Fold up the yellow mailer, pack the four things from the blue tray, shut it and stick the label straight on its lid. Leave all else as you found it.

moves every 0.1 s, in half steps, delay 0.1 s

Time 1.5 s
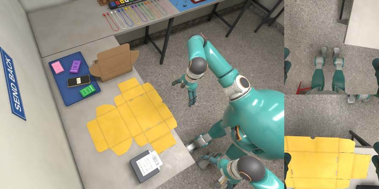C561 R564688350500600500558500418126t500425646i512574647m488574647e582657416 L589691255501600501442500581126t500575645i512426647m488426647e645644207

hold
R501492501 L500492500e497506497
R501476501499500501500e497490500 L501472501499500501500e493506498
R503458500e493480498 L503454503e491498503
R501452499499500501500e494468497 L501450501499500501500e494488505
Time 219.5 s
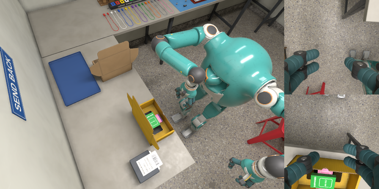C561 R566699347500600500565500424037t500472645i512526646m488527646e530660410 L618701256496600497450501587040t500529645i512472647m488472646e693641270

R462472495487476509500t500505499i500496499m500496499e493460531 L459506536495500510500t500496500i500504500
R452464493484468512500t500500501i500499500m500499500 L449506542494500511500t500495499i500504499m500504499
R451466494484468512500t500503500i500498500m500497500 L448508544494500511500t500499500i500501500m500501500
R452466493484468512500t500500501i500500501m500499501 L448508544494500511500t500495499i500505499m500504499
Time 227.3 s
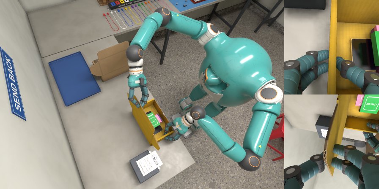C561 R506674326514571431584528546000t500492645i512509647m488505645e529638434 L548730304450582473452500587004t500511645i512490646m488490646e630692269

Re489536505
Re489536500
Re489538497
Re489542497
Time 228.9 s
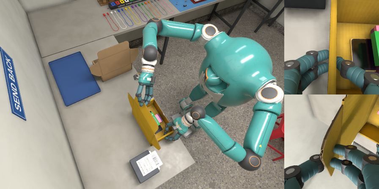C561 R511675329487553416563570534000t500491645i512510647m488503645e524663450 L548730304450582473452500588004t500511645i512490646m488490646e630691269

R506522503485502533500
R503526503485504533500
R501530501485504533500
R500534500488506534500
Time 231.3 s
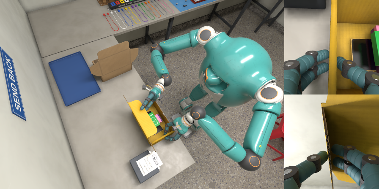C561 R511690329443499418499600499009t500485646i512510646m488511646e533707449 L548730304450582473452500588008t500513645i512488647m488488646e630692269

R540464522515494472500t500494499i500507501 Lt500507500i500492500m500492500
R547460527515492472500t500497499 L503484500t500507500m500494500
R550458527514492471500t500501500 L508458503m500495500
R536472532511492471500t500494500i500509500m500509500 L513436507
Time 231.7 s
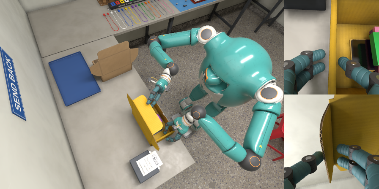C561 R521682335449519416520598510020t500480645i512516647m488516646e527693451 L548726304450582473452500588022t500520645i512481647m488481646e630689269

R509494541509494472500 L513432507
R489508546509498472500 L511440498500508500500t500505500i500495500m500494500
R482512548508498471500 L512454481499522501500
R484512548507498472500 L514468468497532503500
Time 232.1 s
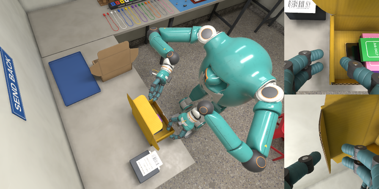C561 R521683344457535417539590517034t500474645i512524647m488525646e527684462 L551713304447582476458500591030t500524645i512477647m488477646e632682266

R483512549507498472500 L514470465496538504500
R483512549507498472500 L512468466496538504500
R483512549507500472500 L510470466497536503500
R482514548508498473500 L507470466497536503500
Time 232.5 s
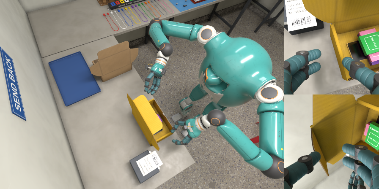C561 R517685355466547418557579522034t500474645i512525647m488525646e531677474 L554706297441580490485501599033t500526645i512475647m488475646e647676260

R480512543508498473500 L501472466496536504500
R478510540507498472500 L494472467496538504500
R474510533507498472500 L490474469496538501500
R467508523507500472500 L484472468497536503500
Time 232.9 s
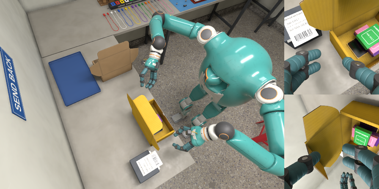C561 R513688364478557421571565527034t500474645i512525647m488525646e534672482 L553700290438578505512504599033t500526645i512475647m488475646e655672259

R463506513508500471500 L477474470496536504500
R457504504508498471500 L471478469496538504500
R452502496508498473500 L470478471496538504500
R449500490508498473500 L468478472496536504500
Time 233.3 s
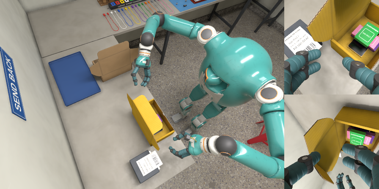C561 R504689365492565424583547531034t500474645i512525647m488525646e531673477 L547695284439577520539507592033t500526645i512475647m488475646e652673259

R451500486507500472500 L467480474494536503500
R451500483507500472500 L465482475494536503500
R451500480508500473500 L462486478496536504500
R453500473508500473500 L460490480497538503500
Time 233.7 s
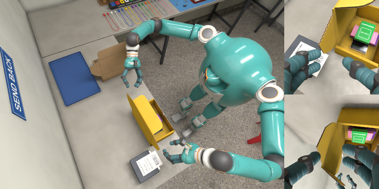C561 R493688361506569428590527534034t500474645i512525647m488525646e526674463 L540690278445576534562510578033t500526645i512475647m488475646e641673262

R457502466508500473500 L457496486497538503500
R470502471505500479500 L463500493496528504500
R486500485502500490500 L483502497
L499500499497502500500
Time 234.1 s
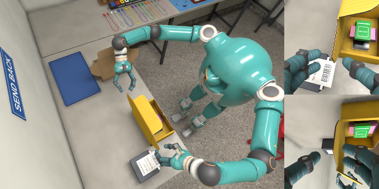C561 R487688356518570430593512535034t500474645i512525647m488525646e524673449 L533690277451576543576513564033t500526645i512475647m488475646e630673266

R500500503 L501498499
L500500500500500500500
hold
hold
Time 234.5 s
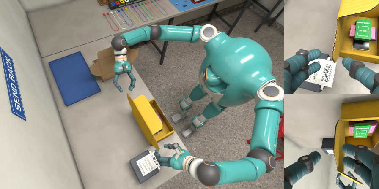C561 R487688356517570430593512535034t500474645i512525647m488525646e524673449 L533690277451576543576513563033t500526645i512475647m488475646e629672266

hold
Re500480508
R500500500e501464516
Re501458513
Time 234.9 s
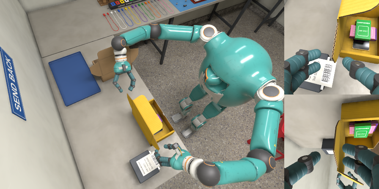C561 R487688356517570430593512535034t500474645i512525647m488525646e524669451 L533690277451576543576513563033t500526645i512475647m488475646e629672266

Re502460511
R500498500e503460509
Re503462506
Re504460504
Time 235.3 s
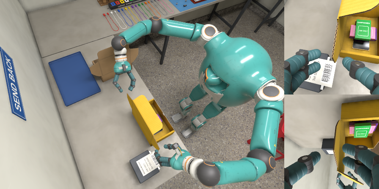C561 R487688356517570430593512535034t500474645i512525647m488525646e525661453 L533690277451576543576513563033t500526645i512475647m488475646e629672266

Re504462502
Re506462500
Re506464497
Re506462495
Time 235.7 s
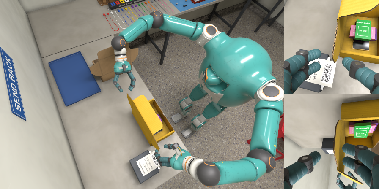C561 R487688356517569430593512535034t500474645i512525647m488525646e526652453 L533690277451576543576513563033t500526645i512475647m488475646e630672266

R499500501501500501500e506466495
Re506464492
Re507468493
Re506468489
